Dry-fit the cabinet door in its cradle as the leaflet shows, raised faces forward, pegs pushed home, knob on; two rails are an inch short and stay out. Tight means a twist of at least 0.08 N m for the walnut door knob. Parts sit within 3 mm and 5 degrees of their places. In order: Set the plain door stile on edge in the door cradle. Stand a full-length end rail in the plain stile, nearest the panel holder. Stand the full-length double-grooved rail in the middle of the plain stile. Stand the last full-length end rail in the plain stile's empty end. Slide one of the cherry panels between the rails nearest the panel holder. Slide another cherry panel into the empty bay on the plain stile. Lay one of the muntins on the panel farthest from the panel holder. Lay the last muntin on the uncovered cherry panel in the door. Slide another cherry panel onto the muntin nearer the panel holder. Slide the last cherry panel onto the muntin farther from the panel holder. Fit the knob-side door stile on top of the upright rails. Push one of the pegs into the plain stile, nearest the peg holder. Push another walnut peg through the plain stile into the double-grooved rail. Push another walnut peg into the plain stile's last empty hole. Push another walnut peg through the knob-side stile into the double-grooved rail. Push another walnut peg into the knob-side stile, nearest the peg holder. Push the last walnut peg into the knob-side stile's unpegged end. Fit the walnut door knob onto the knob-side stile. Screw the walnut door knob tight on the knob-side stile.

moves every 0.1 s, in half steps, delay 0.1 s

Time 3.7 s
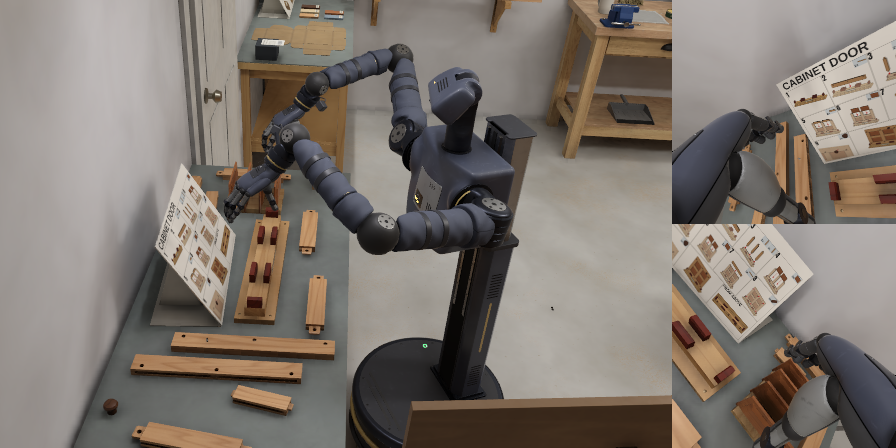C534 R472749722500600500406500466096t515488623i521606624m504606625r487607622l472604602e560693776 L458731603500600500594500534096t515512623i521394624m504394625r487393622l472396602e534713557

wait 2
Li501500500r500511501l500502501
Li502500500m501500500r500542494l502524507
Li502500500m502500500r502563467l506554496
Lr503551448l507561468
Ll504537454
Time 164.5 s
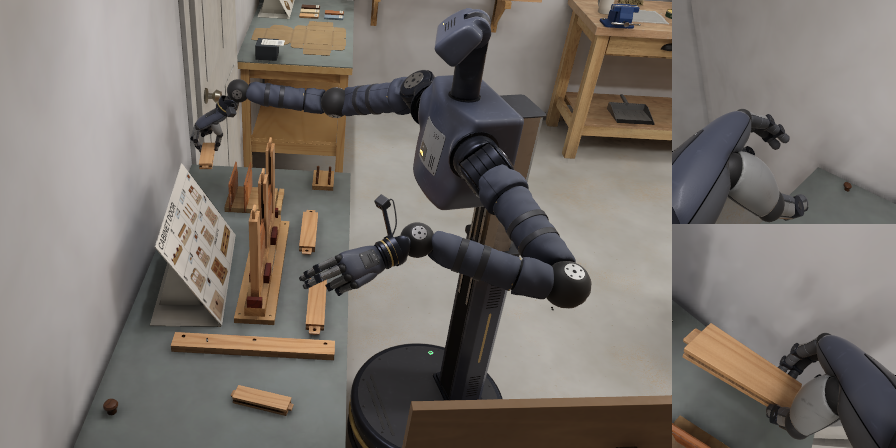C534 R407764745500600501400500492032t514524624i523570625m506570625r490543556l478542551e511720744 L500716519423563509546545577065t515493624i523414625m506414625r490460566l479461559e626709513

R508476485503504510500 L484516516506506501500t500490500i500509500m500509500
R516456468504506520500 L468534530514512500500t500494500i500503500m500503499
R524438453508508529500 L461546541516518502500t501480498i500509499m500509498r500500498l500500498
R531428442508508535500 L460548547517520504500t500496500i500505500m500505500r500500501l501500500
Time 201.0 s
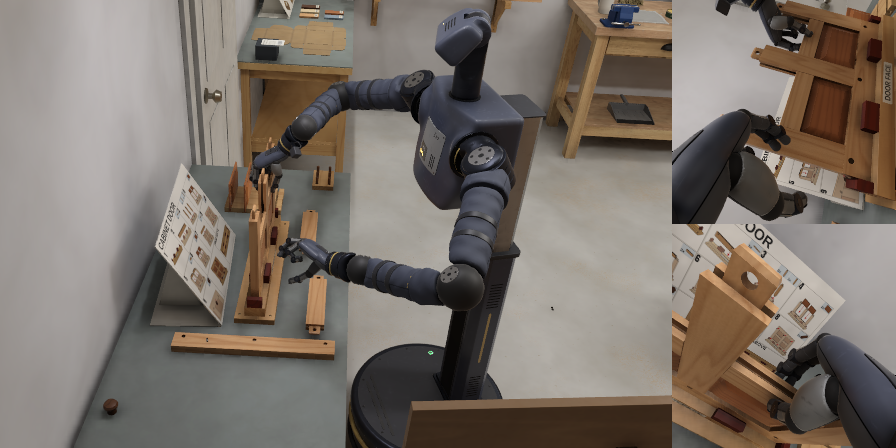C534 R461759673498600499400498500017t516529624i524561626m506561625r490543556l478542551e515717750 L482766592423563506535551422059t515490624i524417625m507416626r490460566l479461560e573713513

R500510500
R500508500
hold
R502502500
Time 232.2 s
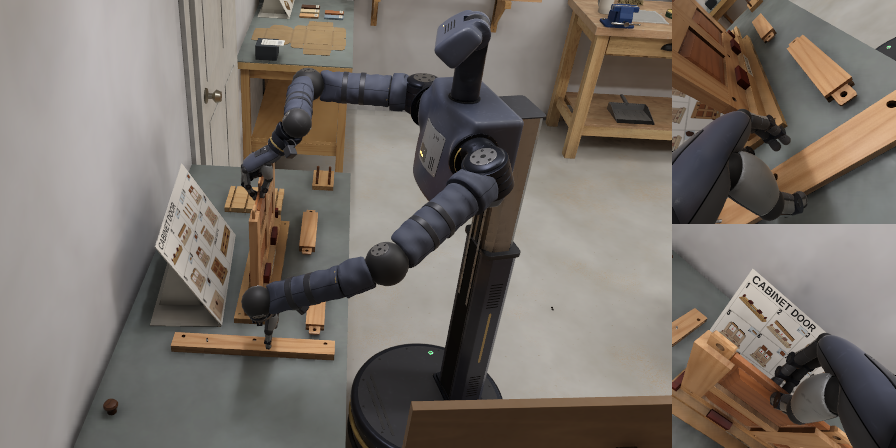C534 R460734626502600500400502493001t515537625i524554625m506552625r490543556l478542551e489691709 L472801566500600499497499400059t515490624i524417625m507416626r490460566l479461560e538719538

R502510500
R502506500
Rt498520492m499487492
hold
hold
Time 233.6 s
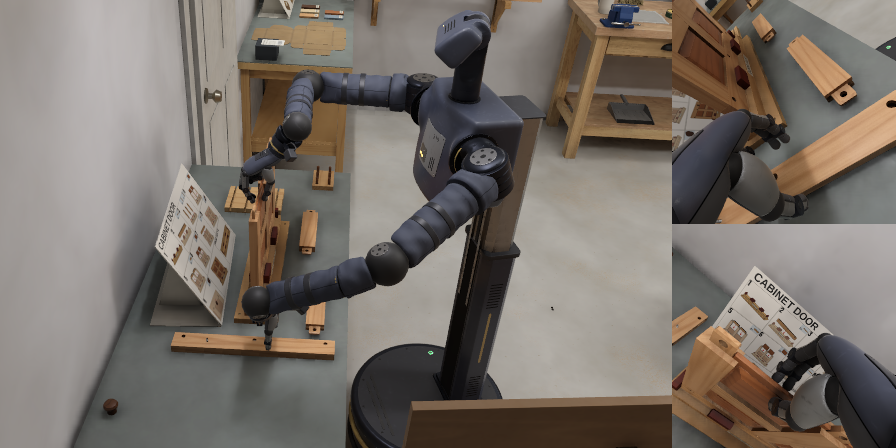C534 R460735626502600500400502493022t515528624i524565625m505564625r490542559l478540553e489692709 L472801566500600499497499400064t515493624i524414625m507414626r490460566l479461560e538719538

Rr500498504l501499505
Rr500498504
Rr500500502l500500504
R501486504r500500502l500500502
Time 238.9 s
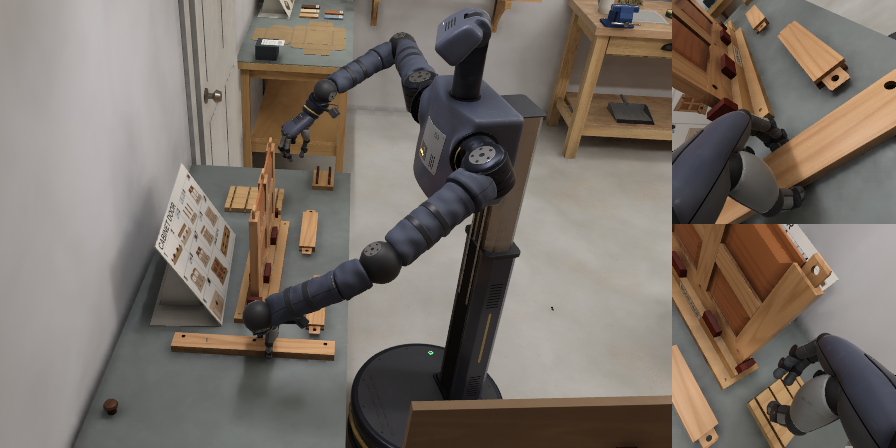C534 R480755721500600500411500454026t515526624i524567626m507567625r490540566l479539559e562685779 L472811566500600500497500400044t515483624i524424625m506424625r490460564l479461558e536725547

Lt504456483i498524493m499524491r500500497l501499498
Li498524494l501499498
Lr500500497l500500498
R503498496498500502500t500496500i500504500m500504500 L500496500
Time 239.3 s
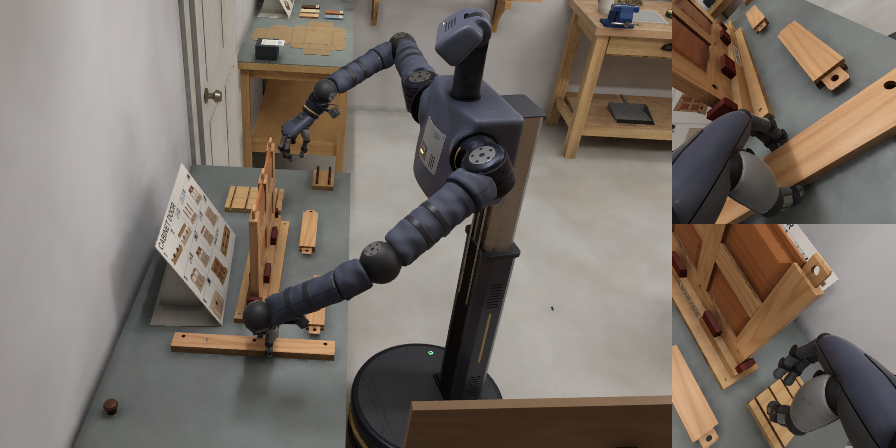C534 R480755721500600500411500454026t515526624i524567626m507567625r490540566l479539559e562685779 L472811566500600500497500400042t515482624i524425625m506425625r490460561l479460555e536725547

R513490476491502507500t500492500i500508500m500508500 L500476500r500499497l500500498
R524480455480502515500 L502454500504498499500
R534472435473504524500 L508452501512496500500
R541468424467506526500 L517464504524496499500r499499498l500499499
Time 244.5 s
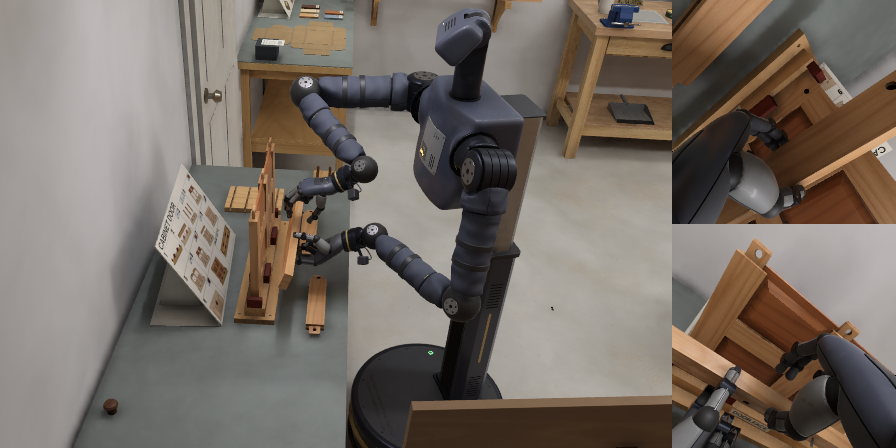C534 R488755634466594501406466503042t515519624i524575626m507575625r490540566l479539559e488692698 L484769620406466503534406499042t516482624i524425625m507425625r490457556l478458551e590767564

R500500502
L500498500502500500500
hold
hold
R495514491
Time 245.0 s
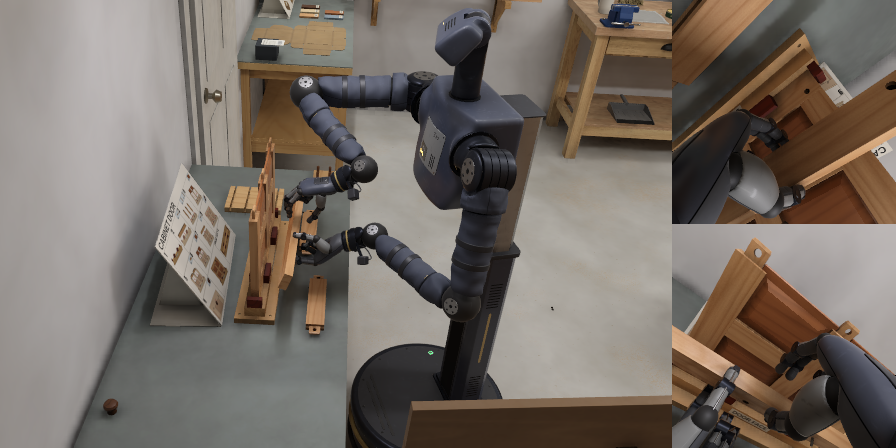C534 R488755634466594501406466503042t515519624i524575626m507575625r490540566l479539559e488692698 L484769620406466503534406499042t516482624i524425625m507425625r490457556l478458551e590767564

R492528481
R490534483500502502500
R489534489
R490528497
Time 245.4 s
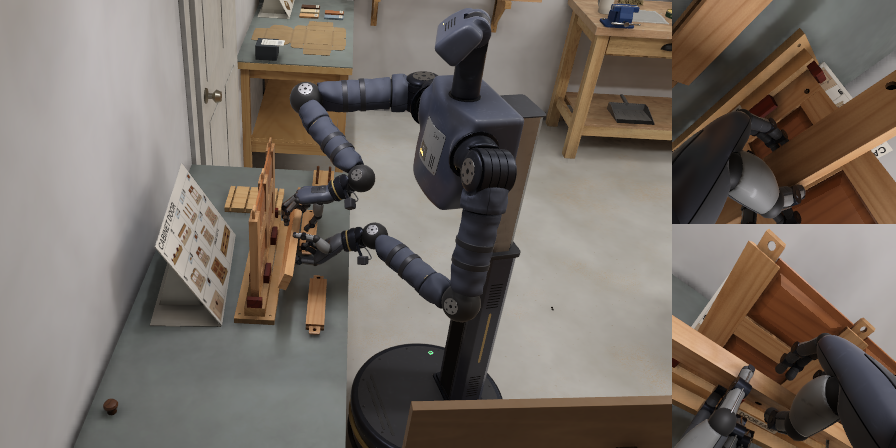C534 R485762631465594501406465504042t515519624i524575626m507575625r490540566l479539559e489697695 L484769620406466503534406499042t516482624i524425625m507425625r490457556l478458551e590767564

R494518501
R498510502
hold
R500500500
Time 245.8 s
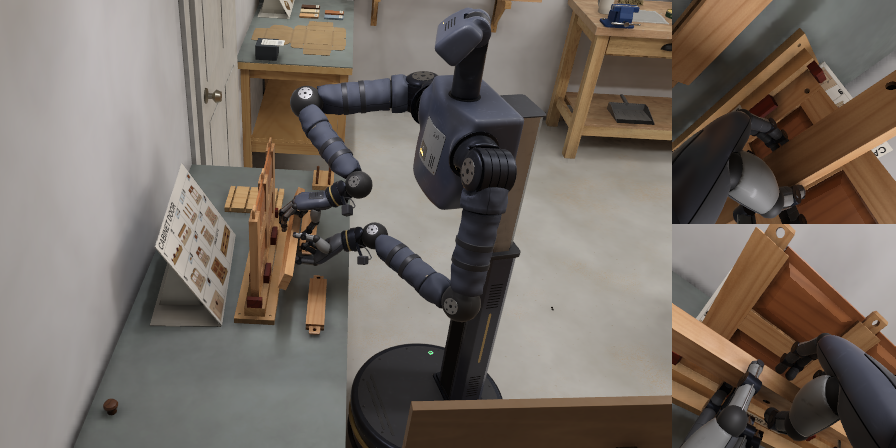C534 R484764631465594501406465504042t515519624i524575626m507575625r490540566l479539559e489698695 L484769620406466503534406499042t516482624i524425625m507425625r490457556l478458551e590767564

Re498490498
hold
hold
Lt505456482m498522492
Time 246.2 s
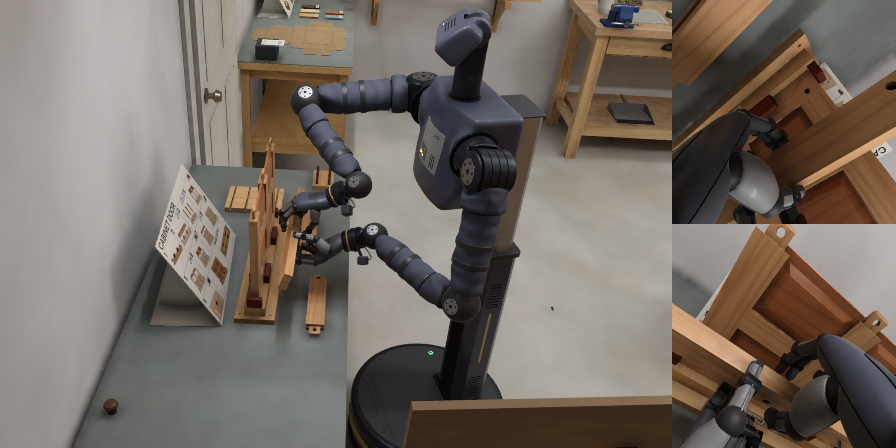C534 R484764631465594501406465504042t515519624i524575626m507575625r490540566l479539559e489697694 L484769620406466503534406499042t516482624i523425625m507425625r490457556l478458551e590767564

hold
R502498498
hold
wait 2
Rt500506500i500494500m500496500
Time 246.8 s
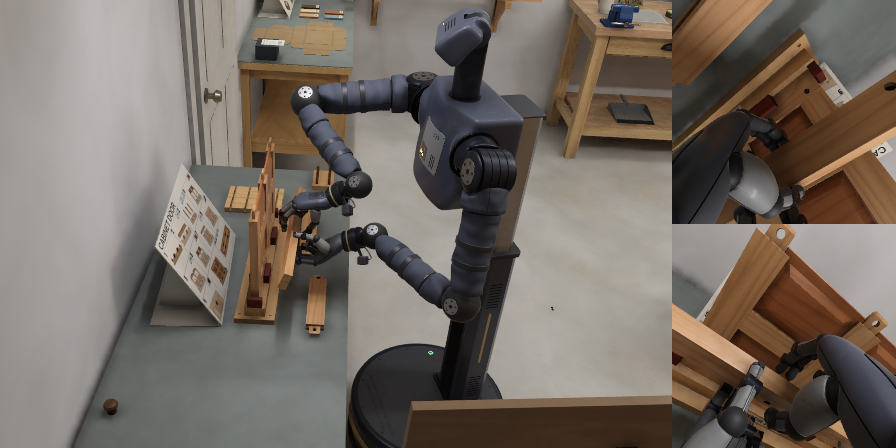C534 R484764631465594501406465504042t515519624i524575626m507575625r490540566l479539559e489697694 L484769620406466503534406499042t515482624i523425625m506425625r490457556l478458551e590767564

hold
Ri500494500m500496500
Rt500504500i500494500m500496500
Rt500504500i500494500m500496500
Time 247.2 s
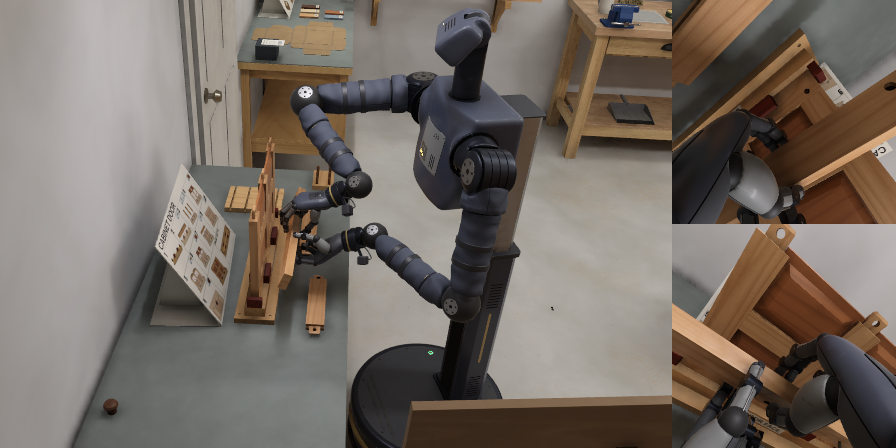C534 R484764631465594501406465504030t515525624i524568626m507570625r490540566l479539559e489697694 L484769620406466503534406499042t515482624i523425625m506425625r490457556l478458551e590767564

Rt500504500i500494500m500496500
Rt500504500i500494500m500496500
Rt500504500i500499499m500496500
Rt500499500m500496500
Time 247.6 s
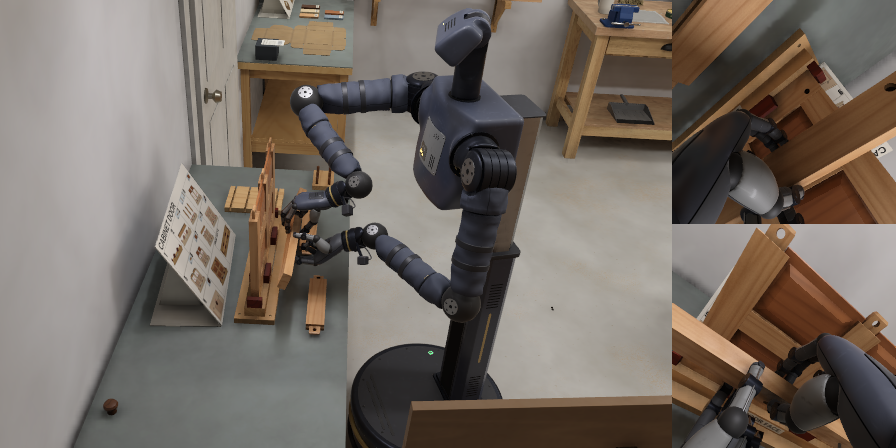C534 R484764631465594501406465504021t515529625i524564626m506565625r490540566l479539559e489697694 L484769620406466503534406499042t515482624i523425625m506425625r490457556l478458551e590767564

Rt500499500i499500499m500496500
Rt500501500m499500500
Rt501510498i499496499m500498499r500501499l500500499
Rt502517495i499492498m500494497r500500497l501500497
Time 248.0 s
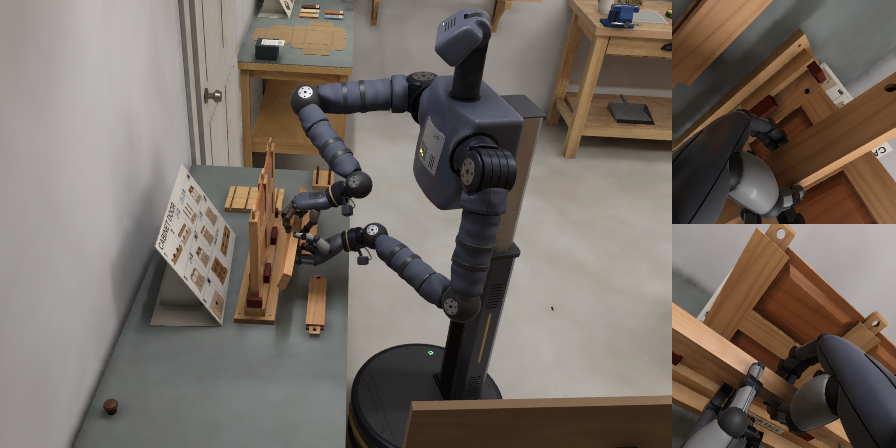C534 R484764631465594501406465504020t515529625i524564625m506564625r490540566l479539559e489697694 L484769620406466503534406499042t515482624i523425625m506425625r490457556l478458551e590767564

Rt502520493i499490497m500491496
Rr500500497l501501497
Ri498490497m499491496r500500497l501501497
Rr500500497
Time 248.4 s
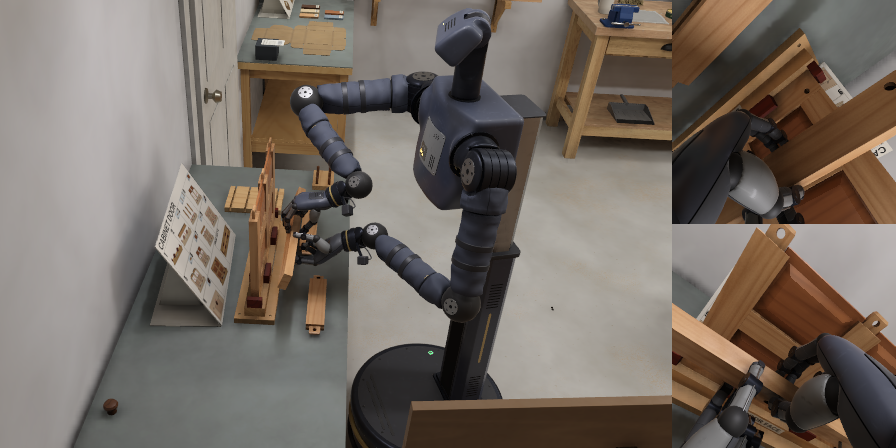C534 R484764631465594501406465504017t515531624i524563625m506563625r490540562l479540556e489697694 L484769620406466503534406499042t515482624i523425625m506425625r490457556l478458551e590767564

Rr500500497l500500498
Lt505456483m500522493
Rt502518494m500491497r500501497l500500498 L500500500500500500500t502476494i499512497m500512497
Lt501500500i500501500m500501500
Lt500501500i500499500m500499500
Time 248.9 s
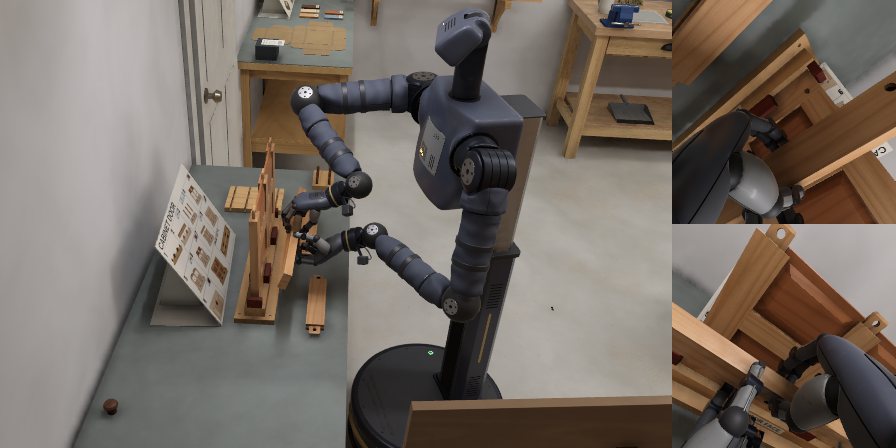C534 R484764631465594501406465504017t515531624i523563625m506563625r490540559l479540553e489697694 L484769620406466503534406499043t515483624i523425625m506425625r490457556l478458551e590767564

Ri499490497r500501498l500501499 Lt500502500i500497500m500497500
Lt500502500i500496500m500497500
Lt501508500i500492500m500493500r500501502l500501501
Rt501518494r499501499l500501499 Lt501511500i500489500m500486500r500504503l500501503
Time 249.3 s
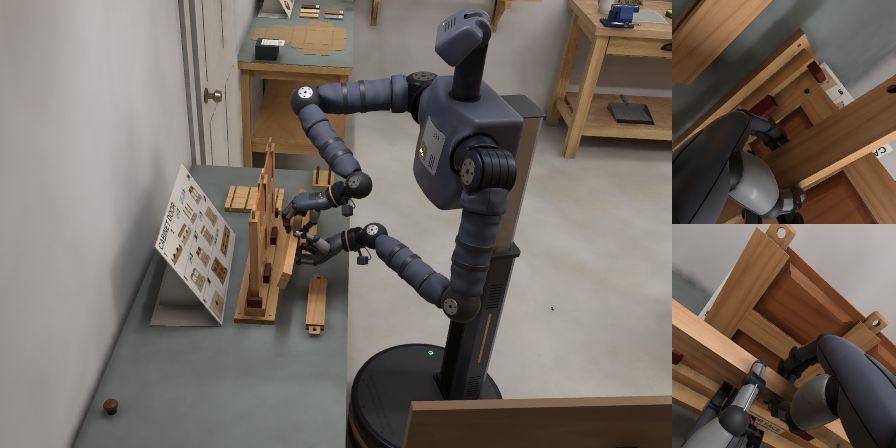C534 R484764631465594501406465504017t515531624i523563625m507563625r490541557l478541552e489697694 L484769620406466503534406499050t515486624i523421625m506421625r490457556l478458551e589767564

Lt500508500i500493500m500490500r500501505l500501503
Lt500503500m500497500r500501503l501502506
Lr500499505
Lt500499500r500501505l500500503
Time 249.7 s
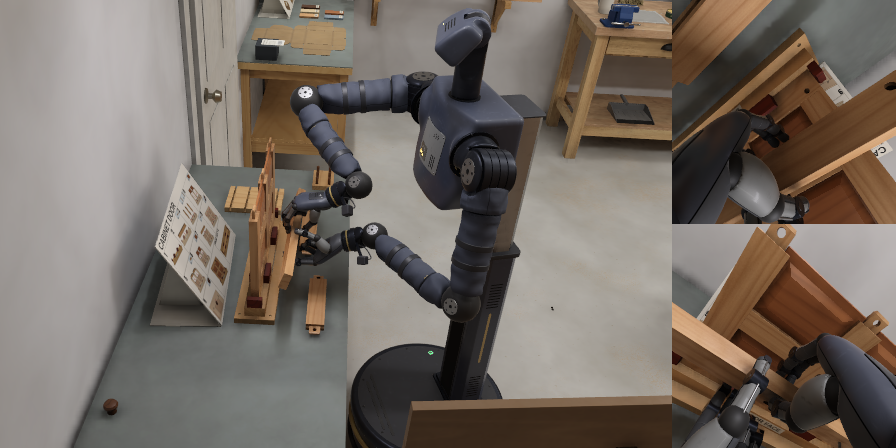C534 R484764631465594501406465504017t515531624i523563625m507563625r490542556l478542551e489697694 L484769620406466503534406499069t515495624i523412626m506411626r490459561l478461556e589767564

Li501500500l500500502
L514504498t500499500r500500502
L538514497r500500501
L549518488498502500500
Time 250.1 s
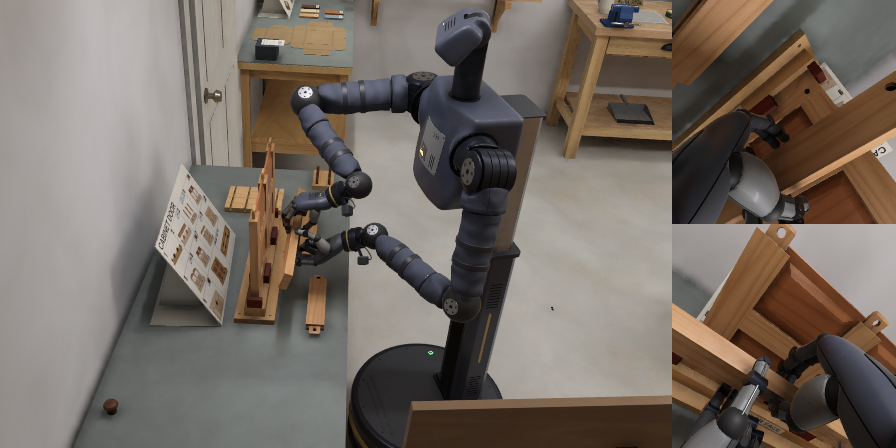C534 R484764631465594501406465504017t515531624i523563625m507563625r490542556l478542551e489697694 L486770620406466503534406499067t515494624i524412626m506412626r490460565l478461559e593767563

L541518473492508499500e530482450
R499484504501500496500 L530520448486518500500e519464415
R494460513505500491500 L520522423482526498500e518444387
R489436522510502485500 L520522405476532499500e518422373
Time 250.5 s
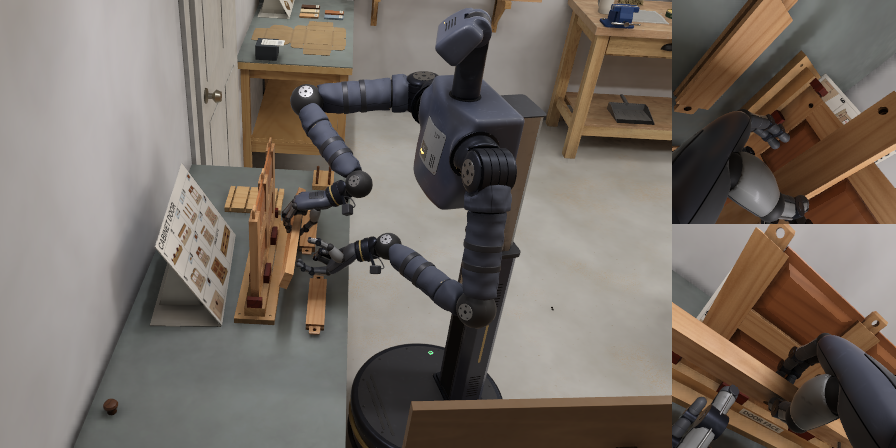C534 R484762632467594502406467503017t515531624i523563625m507563625r490542556l478542551e488694697 L494774612407467515533406503067t515494624i524412626m506412626r490460566l478461559e599760546

R489416528511502478500 L521518395472538502500
R490406530509502475500 L523510392468540502500
R490404530505502473500e510440563 L521496397465542507500
R489416524499502474500e513450557 L518484407465540510500
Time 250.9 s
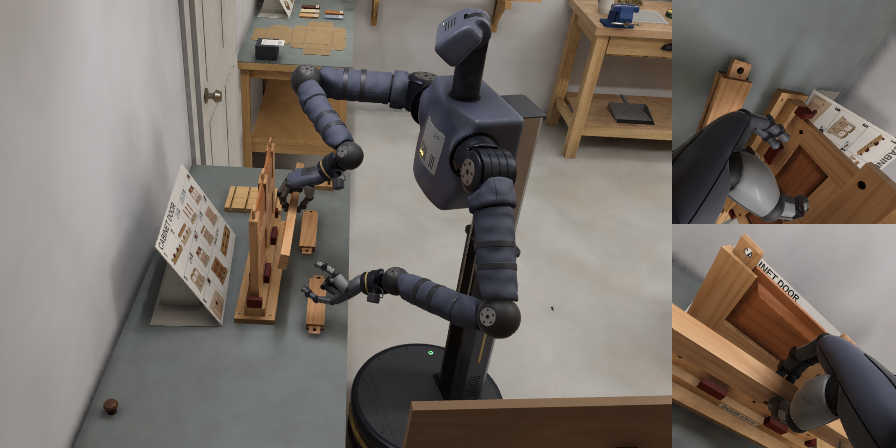C534 R482744638483598509402483503017t515531624i523563625m507563625r490542556l478542551e489681709 L500777591416474547536408514067t515494624i524412626m506412626r490460566l478461559e604737521

R492432513495500478500e513464541 L518476421469534510500
R493446505494500485500e510474531 L517474439475524509500
R492452503495502489500e509478521 L511476460483518508500
R490452503495502493500e508480517 L508478467485514506500
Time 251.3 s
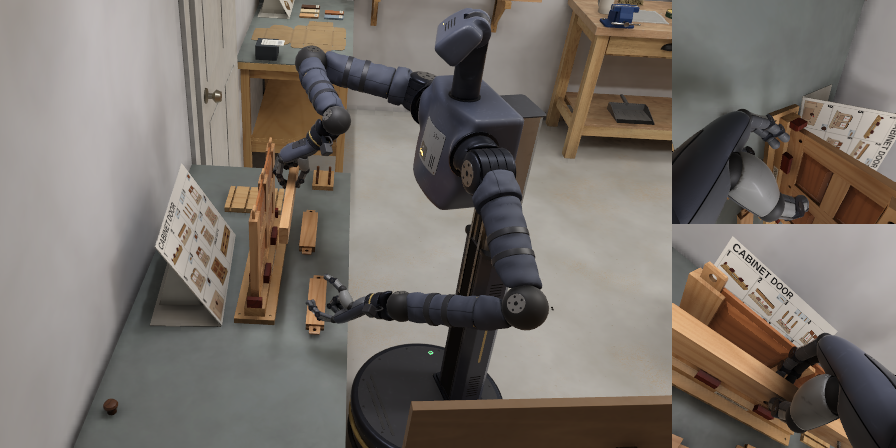C534 R481730640498600506400498504017t515531624i523563625m507563625r490542556l478542551e492674716 L504773576431481570547415523067t515494624i524412626m506412626r490460566l478461559e614728517

R484446504495502495500e508480515 L513476456483512506500
R478438503496502497500e508476515 L516468448481514508500
R475444507e508480515 L519468441481514508500
R471456512498500502500e510482515 L517468439481512508500
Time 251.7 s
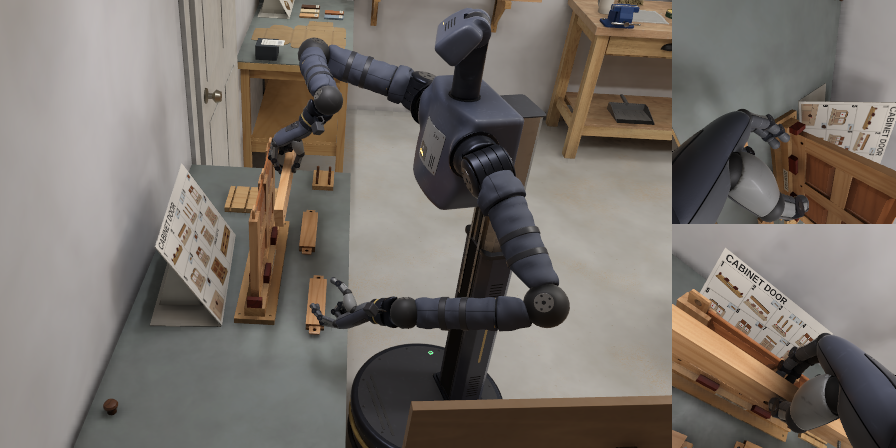C534 R477718641502600502400502505017t515531624i523563625m507563625r490542556l478542551e493670720 L508767566440489579553421529067t515494624i524412626m506412626r490460566l478461559e626729522

R464470517 L516474448485510506500
R459480523499500504500 L511480462489508505500
R453492530499498504500 L505490479492504503500
R450504537498496502500 L501496494
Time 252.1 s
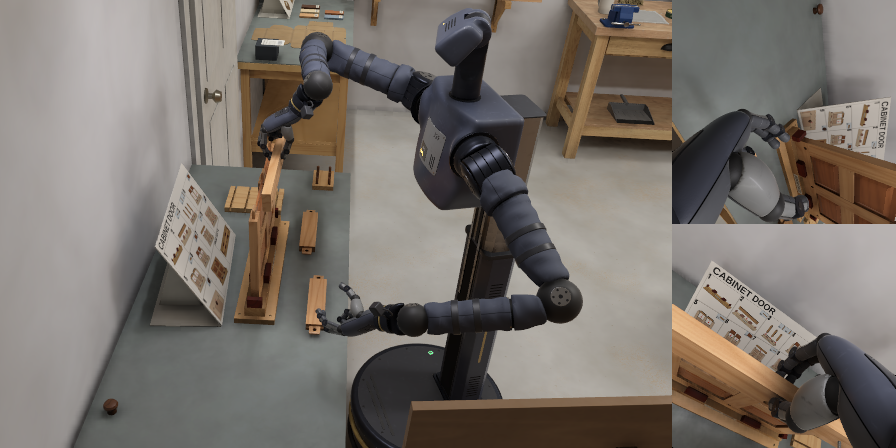C534 R469712645500600501400500505017t515531624i523563625m507563625r490542556l478542551e495670725 L511763556446496584558426534067t515494624i524412626m506412626r490460566l478461559e630727522

R462516531
R476524517498498500500
R491520505
hold
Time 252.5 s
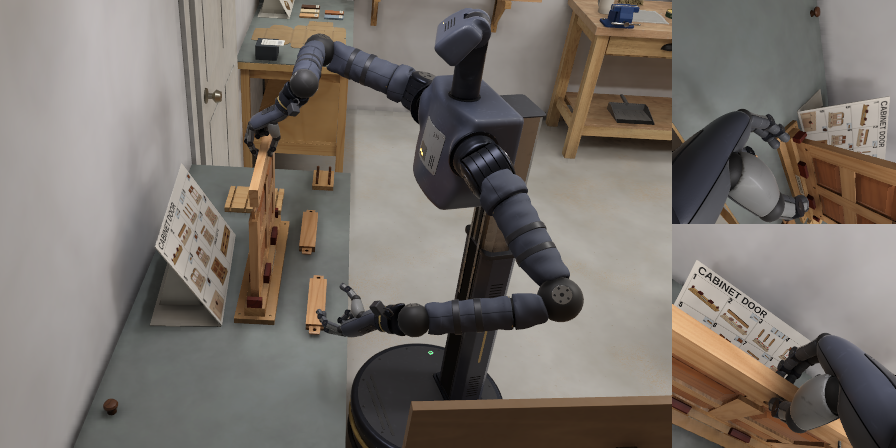C534 R461717650500600500400500503017t515531624i523563625m507563625r490542556l478542551e497673730 L511763556446496584558426534067t515494624i524412626m506412626r490460566l478461559e630727522

hold
hold
hold
hold
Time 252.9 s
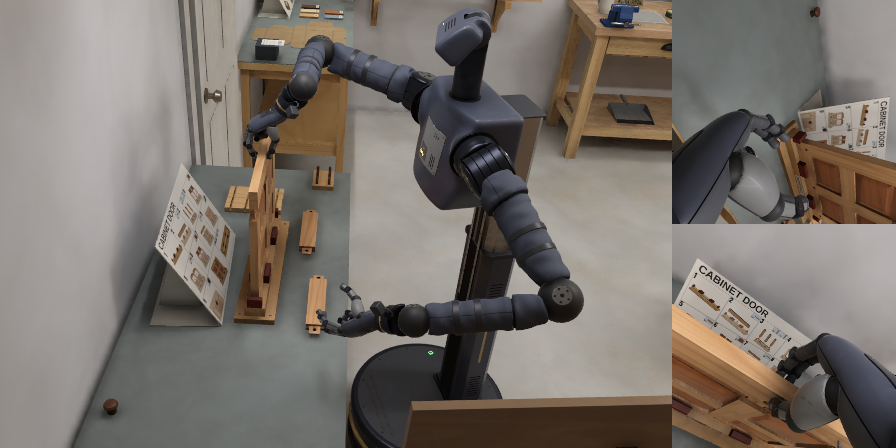C534 R461717650500600500400500503017t515531624i523563625m507563625r490542556l478542551e497673730 L511763556446496584558426534067t515494624i524412626m506412626r490460566l478461559e630727522

R502500500500500502500
R502502500502502504500
R502504500
hold
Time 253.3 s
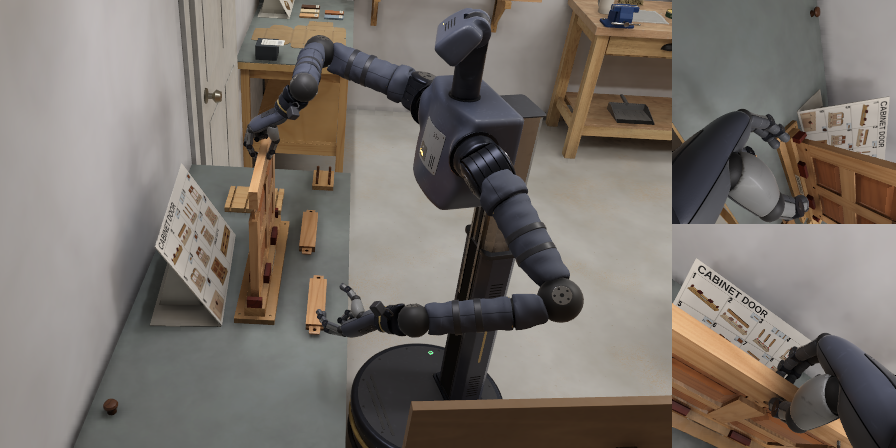C534 R461718650498600501400498503017t515531624i523563625m507563625r490542556l478542551e496674730 L511763556446496584558426534067t515494624i524412626m506412626r490460566l478461559e630727522

R500500500500500502500
Rt503517495i499490497m499491496r500501500
hold
hold
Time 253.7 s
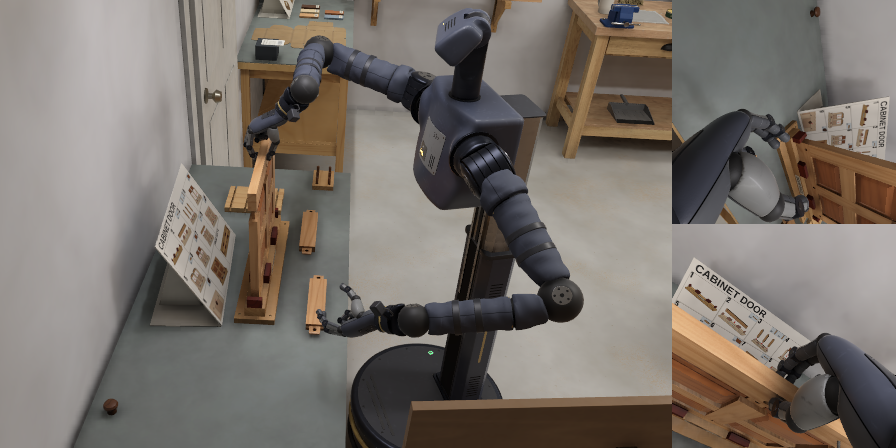C534 R461718650497600501400497504017t515531624i524563625m506563625r490542556l478542551e496674730 L511763556446496584558426534067t515494624i524412626m506412626r490460566l478461559e630727522

hold
R502498500500500498500
hold
R500498500502500498500
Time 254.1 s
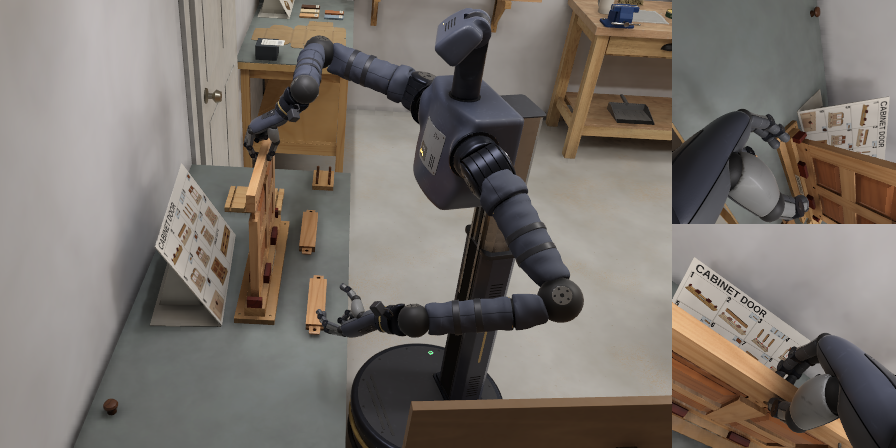C534 R461718650498600501400498504017t515531624i524562625m506562625r490543556l478542551e496674730 L511763556446496584558426534067t515494624i524412626m506412626r490460566l478461559e630727522

hold
hold
hold
hold
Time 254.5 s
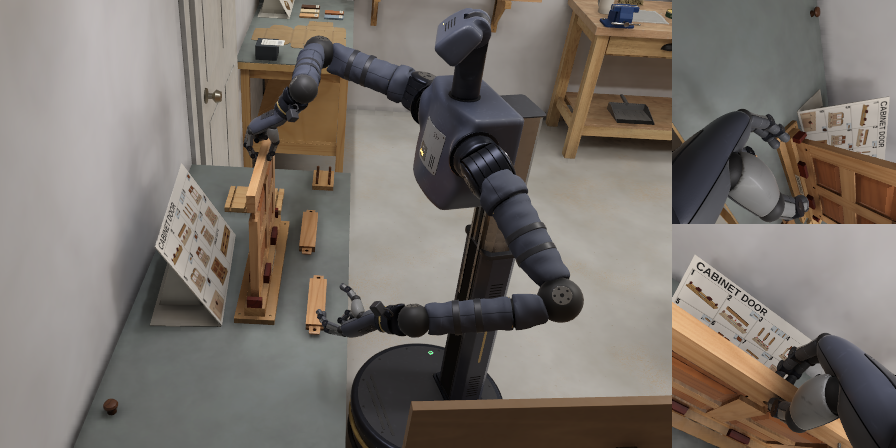C534 R461718650499600502400499504017t515531624i524562625m506562625r490543556l478542551e496674729 L511763556446496584558426534067t515494624i524412626m506412626r490460566l478461559e630727522

hold
hold
R502496500500498500500
R500496500500496500500
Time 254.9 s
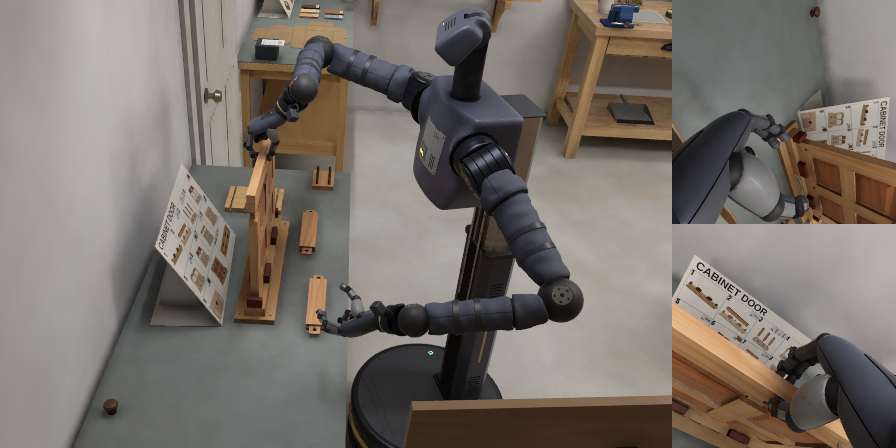C534 R461718650499600502400499503017t515530624i524562625m506562625r490543556l478542551e496674729 L511763556446496584558426534067t515494624i524412626m506412626r490460566l478461559e630727522

hold
R500498502500498500500
Rt501518494
hold
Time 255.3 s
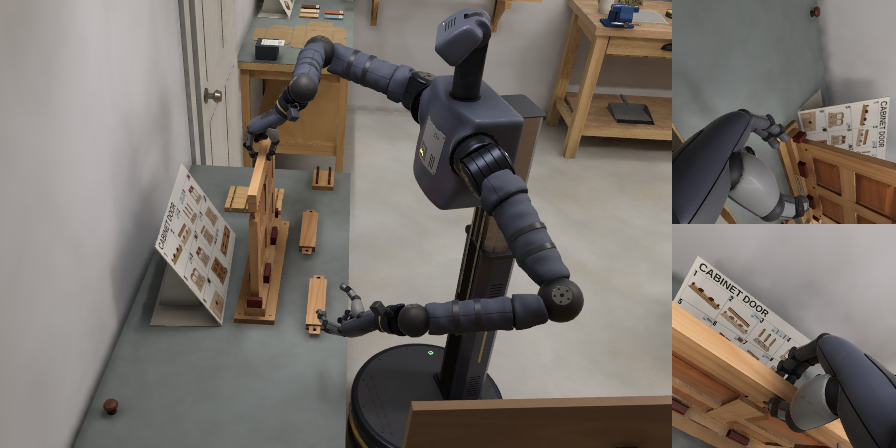C534 R461718650499600502400499501017t515530624i524562625m506562625r490543556l478542551e496674730 L511763556446496584558426534067t515494624i524412626m506412626r490460566l478461559e630727522

hold
hold
hold
hold
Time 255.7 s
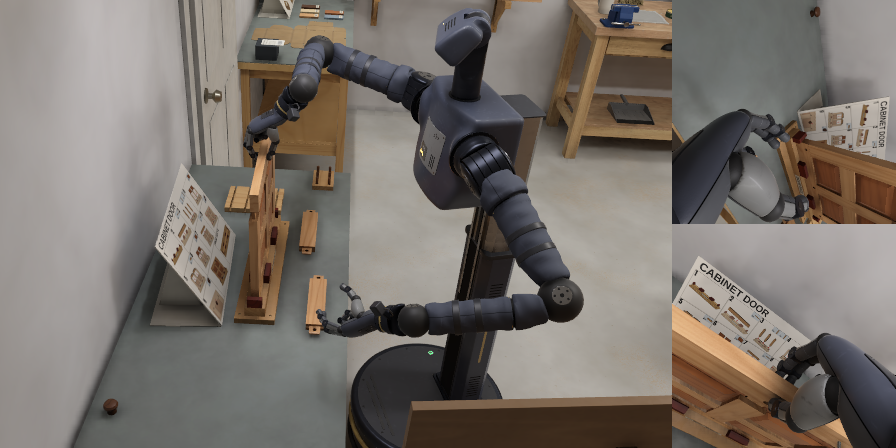C534 R461718650499600502400499501017t515531624i524562625m506563625r490543556l478542551e496674730 L511763556446496584558426534067t515494624i524412626m506412626r490460566l478461559e630727522

R500502498500502500500
R500504498
R502506498500502500500
R502506500
R502506500
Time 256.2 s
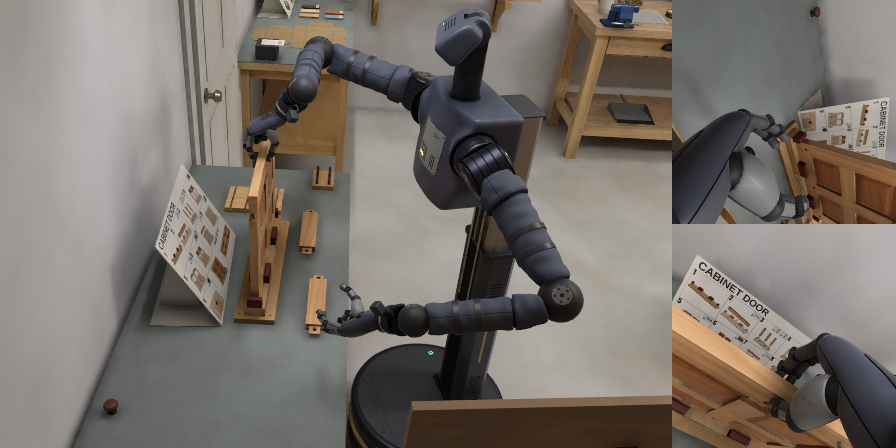C534 R461720650499600502400499503017t515531624i524562625m506562625r490543556l478542551e496675729 L511763556446496584558426534067t515494624i524412626m506412626r490460566l478461559e630727522

R500506500e500500502
R500508500e500500502
R500508500e500500502
R502508500498500500500e500504500
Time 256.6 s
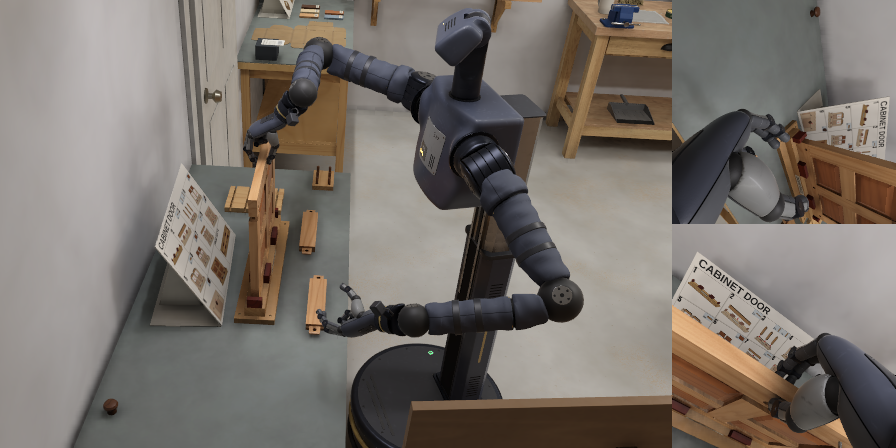C534 R461722650499600502400499503017t515531624i524562625m506562625r490543556l478542551e496675729 L511763556446496584558426534067t515494624i524412626m506412626r490460566l478461559e630727522

R502508500e501506504
R500508502e500506502
R500508502e500502502
R500508500
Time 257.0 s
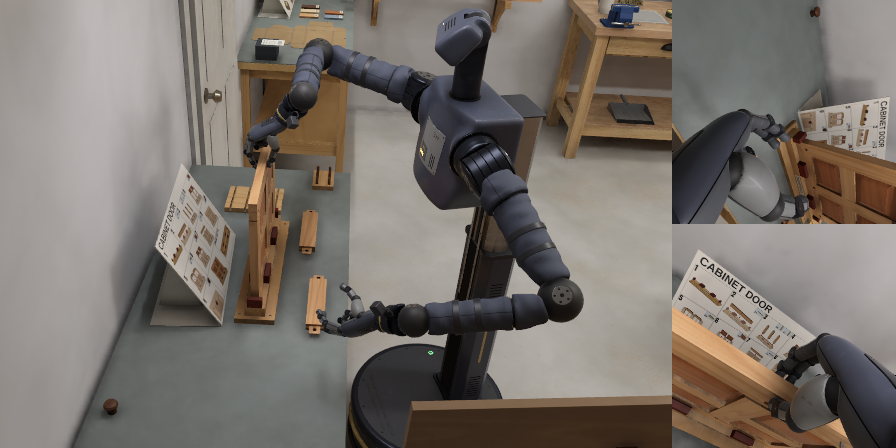C534 R461724650499600501400499503017t515531624i524562625m506562625r490543556l478542551e496676730 L511763556446496584558426534067t515494624i524412626m506412626r490460566l478461559e630727522

R500508500
R502510500
R502506500
hold
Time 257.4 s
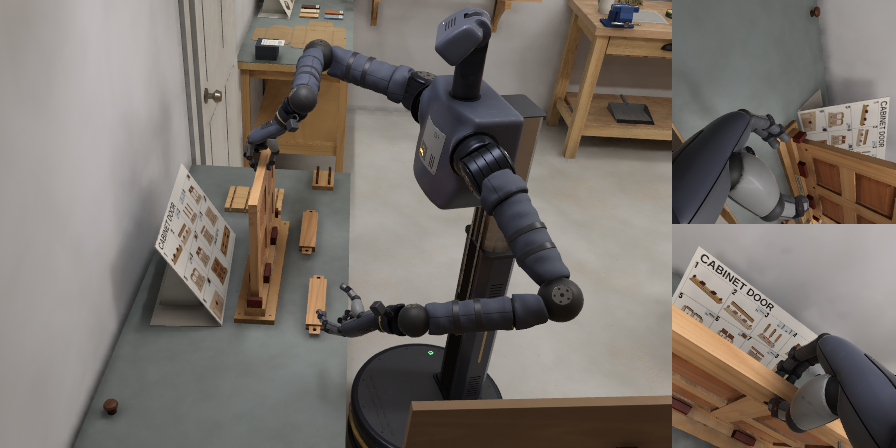C534 R461726650499600501400499503017t515531624i524562625m506562625r490543556l478542551e496677730 L511763556446496584558426534067t515494624i524412626m506412626r490460566l478461559e630727522

R500504500
hold
R500498500
hold
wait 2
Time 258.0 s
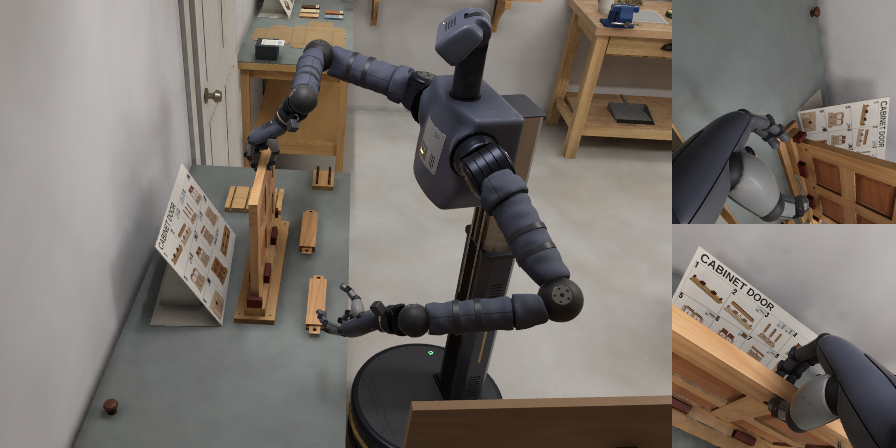C534 R461726650499600501400499503017t515531624i524562625m506562625r490543556l478542551e496677730 L511763556446496584558426534067t515494624i524412626m506412626r490460566l478461559e630727522

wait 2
Rt502517495m500493497
R500502500t501508498i499495499m500496499
Rt500499500i500501500m499500500
Rt500498500i500502500m500502500
Rt500498500i500503500m500503500
Rt500497500i500504500m500504500
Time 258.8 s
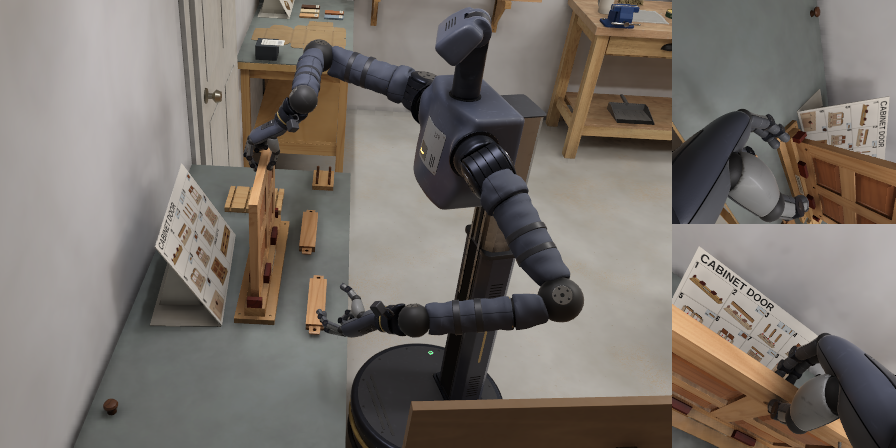C534 R461726650499600501400499503022t515528624i524565625m506565625r490543556l478542551e496677730 L511763556446496584558426534067t515494624i524412626m506412626r490460566l478461559e630727522

Rt500492500i500508500m500508500r500499502l500499502
Rt500492500i500508500m500508500r500499504l500499503
Ri500506500l501498506
Rm500503500r500499506l500500504
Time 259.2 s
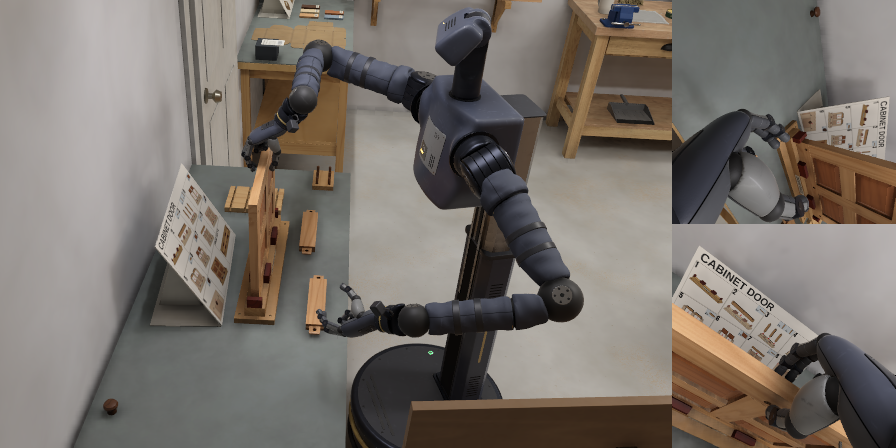C534 R461726650499600501400499503038t514520624i524573625m506573625r490542559l478540554e496677730 L511763556446496584558426534067t515494624i524412626m506412626r490460566l478461559e630727522

Rl500500502
Rr500499505l500500502
Rr500500502
R500484502r500500502
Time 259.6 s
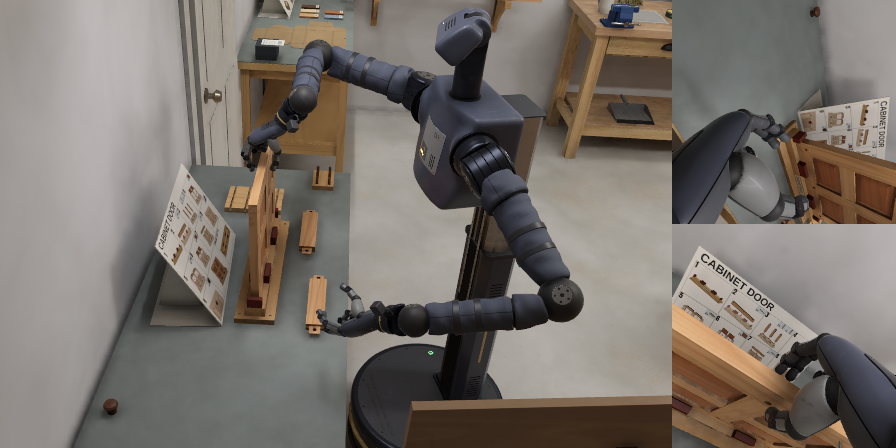C534 R461726650499600501400499503040t514520624i524574625m506574625r490540565l478540557e496677730 L511763556446496584558426534067t515494624i524412626m506412626r490460566l478461559e630727522

R501462504498498500500l501500501
R502462504l501500501
R502480502
Rl500500501
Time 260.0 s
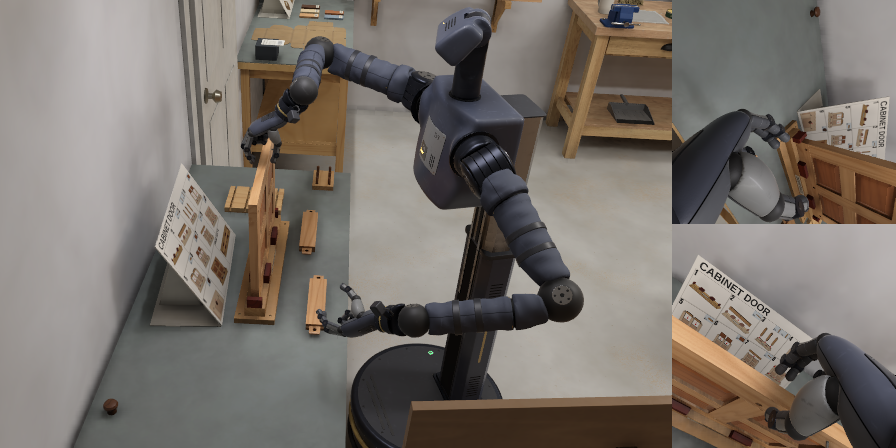C534 R461719651499600500400499502040t514519624i524574625m506574625r490541566l479540559e497675731 L511763556446496584559427534067t515494624i524412626m506412626r490460566l478461559e630727522

Rl500499501
hold
hold
R504488514491492509500t501505500i500495500m500495500
